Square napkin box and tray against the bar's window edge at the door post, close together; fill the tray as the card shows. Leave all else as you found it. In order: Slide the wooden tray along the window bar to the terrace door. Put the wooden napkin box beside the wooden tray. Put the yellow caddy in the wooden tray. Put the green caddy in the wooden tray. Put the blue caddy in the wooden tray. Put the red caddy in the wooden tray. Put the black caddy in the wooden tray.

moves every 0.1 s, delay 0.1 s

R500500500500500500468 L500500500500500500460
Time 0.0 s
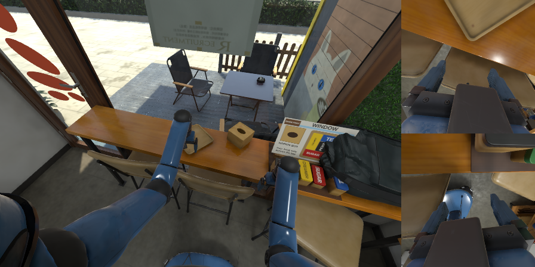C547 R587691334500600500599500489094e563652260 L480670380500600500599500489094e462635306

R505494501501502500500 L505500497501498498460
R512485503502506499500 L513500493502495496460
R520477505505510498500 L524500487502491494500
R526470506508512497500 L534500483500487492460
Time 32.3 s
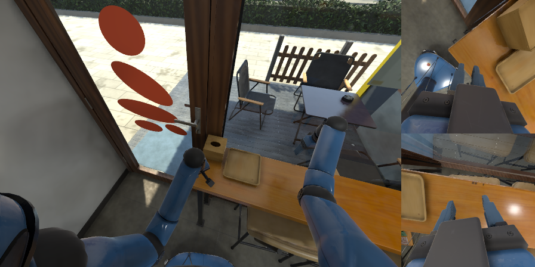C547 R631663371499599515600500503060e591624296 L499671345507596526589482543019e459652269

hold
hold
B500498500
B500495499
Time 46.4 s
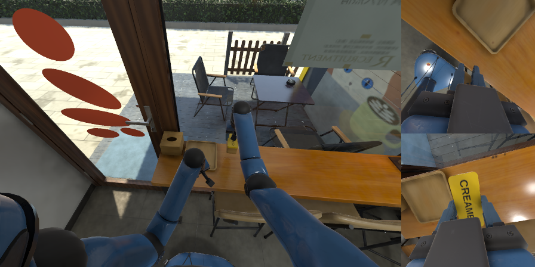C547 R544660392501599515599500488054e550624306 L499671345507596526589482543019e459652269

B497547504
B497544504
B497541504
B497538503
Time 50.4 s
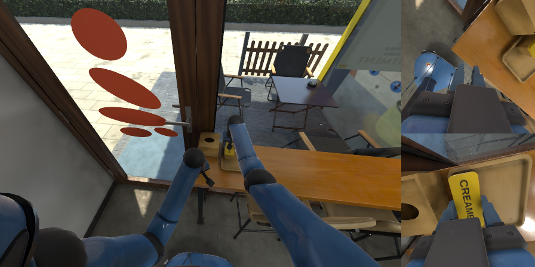C547 R543684397502599515599500488054e549621309 L499671345507596526589482543019e459652269

R500500500500500500508 L500500500500500500540
L500500500500500500540
L500500500500500500540
R500500500
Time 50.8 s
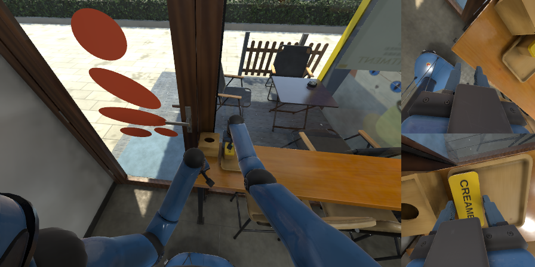C547 R543684397502599515599500488064e549621309 L499671345507596526589482543039e459652269

hold
R500498499 L501499501
R501489499 L506498510499502501500
R503479497500499500500 L512498521498505502500
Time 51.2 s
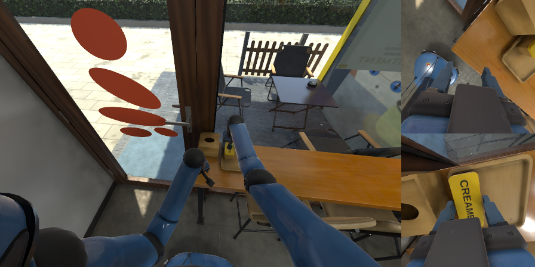C547 R543684397502599514599500488062e549621309 L499671345507596526589482543065e459652269

R511471492498497500500 L518498533497507504500
R520470486497494500500 L523498541497509505500
R530476480496492500500 L526497544497509505500
R536486474495491500500 L526497544497509505500
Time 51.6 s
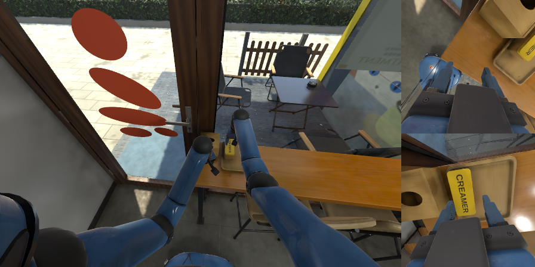C547 R548672394501599513600500493062e552624307 L506670359504598522593488534065e468647283

R539494471495490500500 L525496543497510505500
R539499470495490500500 L523496541497510505500
R538500471495490499500 L518497533498507504500
R536500473495491499500 L513498523499505502500
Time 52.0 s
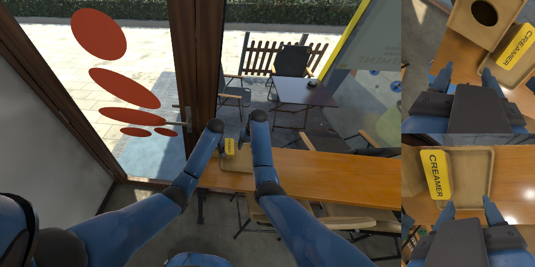C547 R564668382499600507600500507062e559630301 L516669378499599516598498521065e478633302

R528501478496493499500 L507498512
R519501484497495500500
R510499492
hold
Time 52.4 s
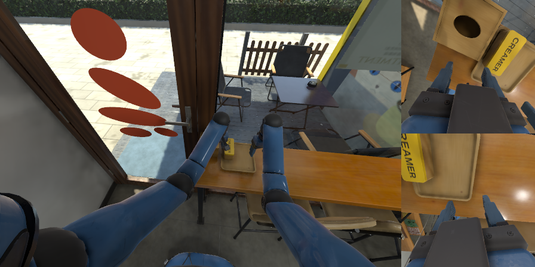C547 R576669373500600501598500518062e564633296 L520669384498599515599500516065e482626308

R500500500500500499500
hold
hold
hold
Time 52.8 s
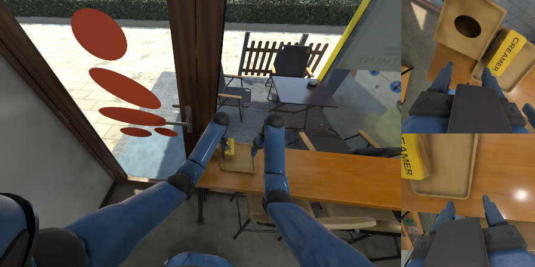C547 R577669372500600501598500519062e565633296 L520669384498599515599500517065e482626308

hold
L500500499
hold
L501500500
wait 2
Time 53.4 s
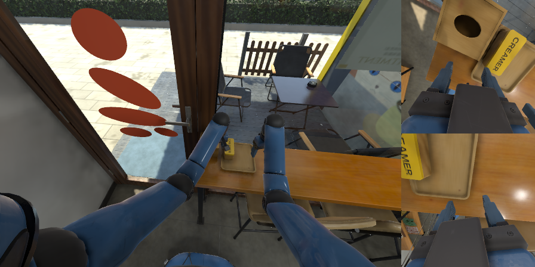C547 R577669372500600501598499519062e565633296 L520669384498599515599500517065e482626308

hold
B500499500
B501497499
B501493499
B501489498
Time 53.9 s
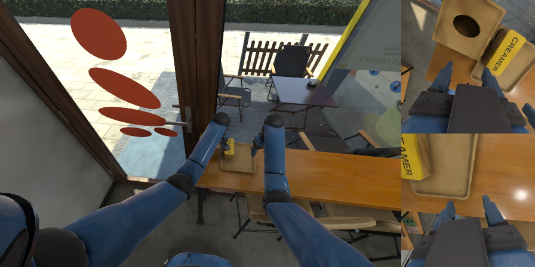C547 R577669372500600501598499519062e565633296 L521669384498599515599500517065e482626308

B502485498
B503482497
B503478497
B504474496
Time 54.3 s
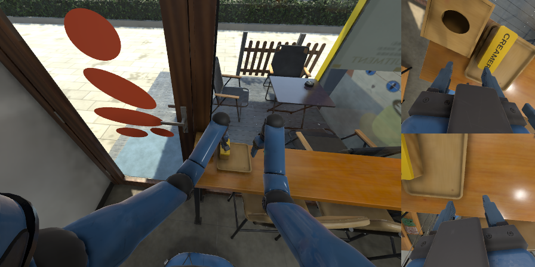C547 R577668372501600501598499519062e567633296 L521669384498599515599499517065e484626308

B504471496
B505468495
B505465494
B506461493
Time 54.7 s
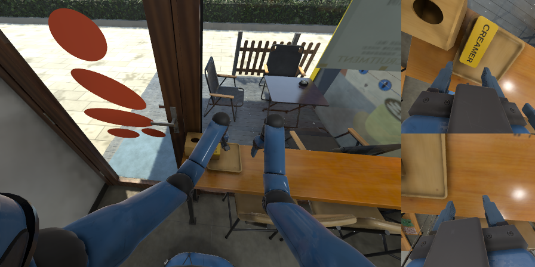C547 R577669372500600501598499519062e567633296 L521669384498599515599500517065e484626308

B506458493
B506455493
B506453493
B507450492
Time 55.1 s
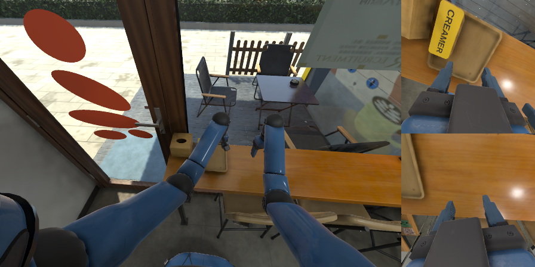C547 R577669372500600501598499519062e565633296 L521669384498599515599500517065e482626307

B508447492
B508445491
B508443491
B508440491
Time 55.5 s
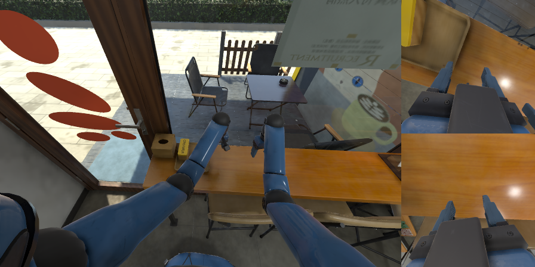C547 R577668372500600501598499519062e569633296 L521669384498599515599500517065e486626308

B509438490
B509437490
B509435490
B509434489
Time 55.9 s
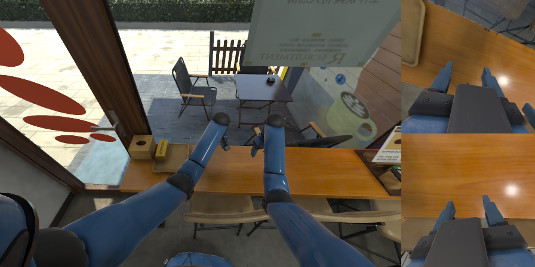C547 R577669372500600501598499519062e569633296 L521669384498599515599500517065e486626308

B509433489
B509432489
B510431489
B510430489
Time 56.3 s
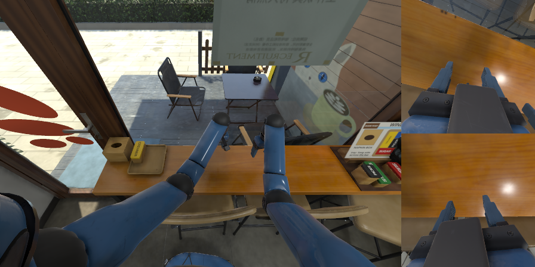C547 R577669372500600501598499519062e565633296 L520669384498599515599500517065e482626307

B510429489
B509429489
B510430489
B510430489
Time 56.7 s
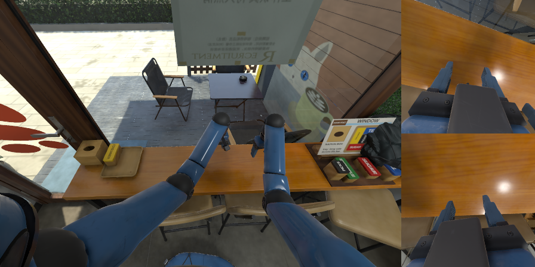C547 R577669372500600501598500519062e565633296 L520669384498599515599500517065e482626307

B510430489
B509431489
B509432489
B509432489
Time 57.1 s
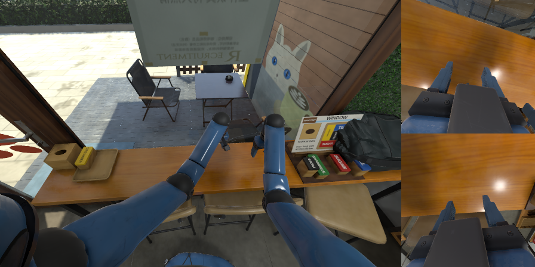C547 R577669372500600501598500519062e565633296 L520669384498599515599500517065e482626307

B509433490
B509435490
B509437490
B509438490
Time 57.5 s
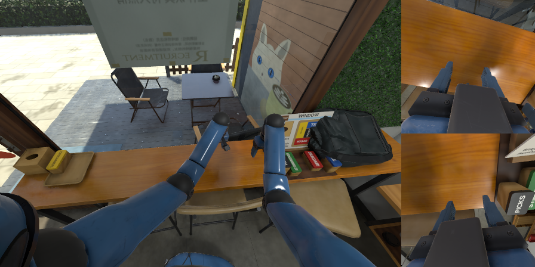C547 R577669372500600501598500519062e564633296 L520669384498599515599500517065e482626308

B509440490
B508442491
B508445491
B507447492
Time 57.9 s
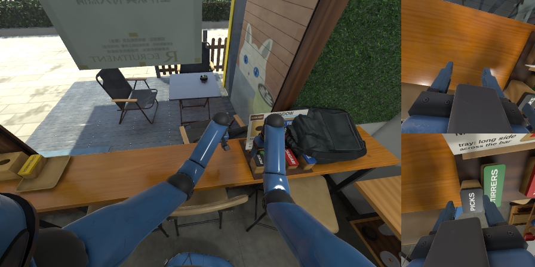C547 R577669372500600501598500519062e564633296 L520669384498599515599500517065e482626307

B507449492
B507452492
B507455493
B506458493
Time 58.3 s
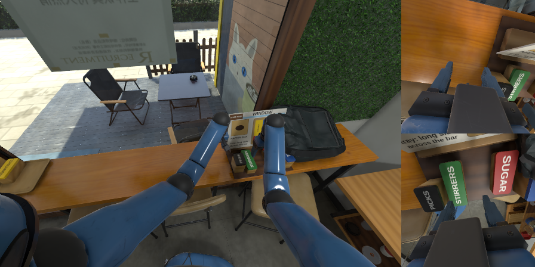C547 R577669372500600501598500519062e564633296 L520669384498599515599500517065e482626308

B505461494
B505464494
B505467495
B504470495
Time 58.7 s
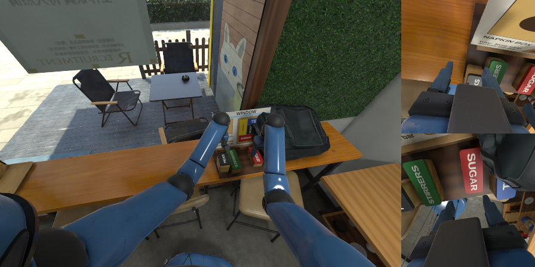C547 R577669372500600501598500519062e564633296 L520669384498599515599500517065e481626307

B504474496
B503478497
B503481497
B502485497
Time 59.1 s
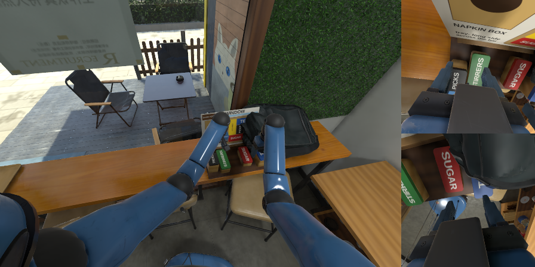C547 R577669372500600501598500519062e564633296 L520669384498599515599500517065e481626308

B502489498
B501492499
hold
hold
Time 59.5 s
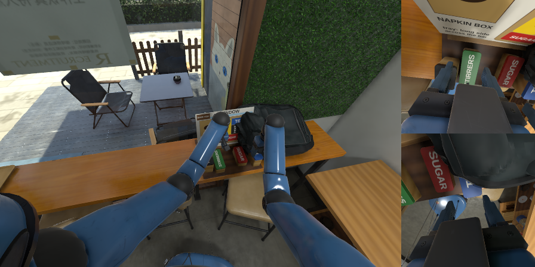C547 R577669372500600501598500519062e564633296 L520669384498599515599500517065e482626308

hold
hold
hold
hold
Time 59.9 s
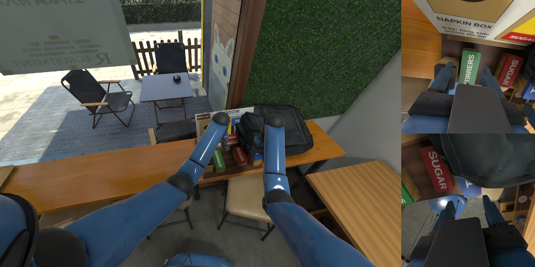C547 R577669372500600501598499519062e565633296 L521669384498599515599500517065e482626308

hold
R503503503500499500500 L502509505500499500500
R505506507 L503519510500498500500
R505507508499499500500 L502522511
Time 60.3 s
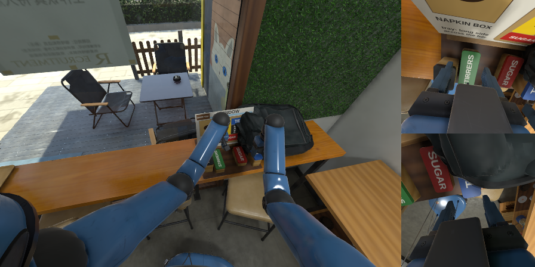C547 R577669373500600501598499519062e565633297 L521670385498599515599500517065e482626308

R504508507 L502520510500499500500
R503512503500499500500 L502518506
R501516500 L501517501
R500518499 L500517499
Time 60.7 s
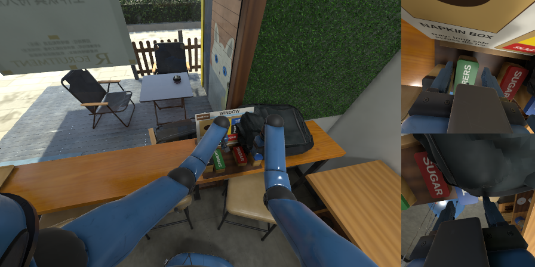C547 R579673375500600500598500521062e566631298 L522679389497599514598500519065e483622311

R499519499 L500518498
R499518499 L500518499
R500515500 L500515500
R500508500 L500508501
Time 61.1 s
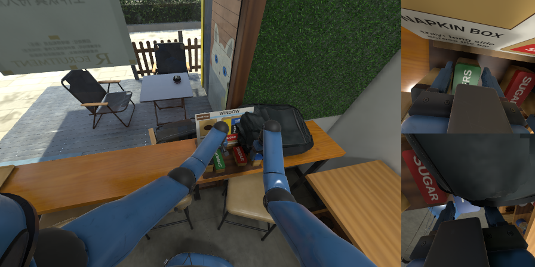C547 R579682376500600500598500521062e566633297 L522688389497599514598500519065e484622311

R500502500
hold
hold
hold
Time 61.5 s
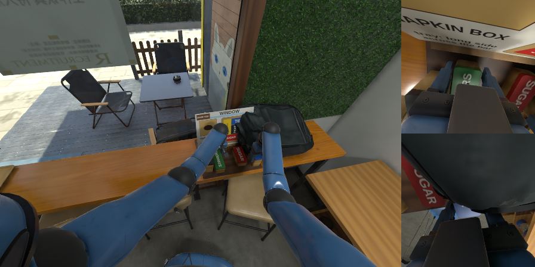C547 R579684375500600500598500521062e566633297 L522690389497599515598500519065e484621311

hold
R500500500500500500460 L500500500500500500460
R500500500500500500460 L500500500500500500460
R500499500500500500460 L500500499500500500460
hold
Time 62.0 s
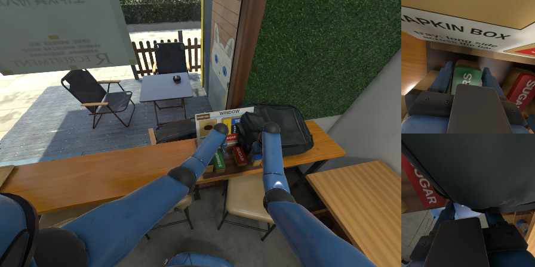C547 R579684375500600500598500521055e566633297 L522690389497599515598500519059e484621311

R500499499500500500460 L500500499500500500460
R500499499500500500490 L500500500500500500490
R501499493500500500490 L500494500500500500490
R504498482500500500490 L499483500500500500490
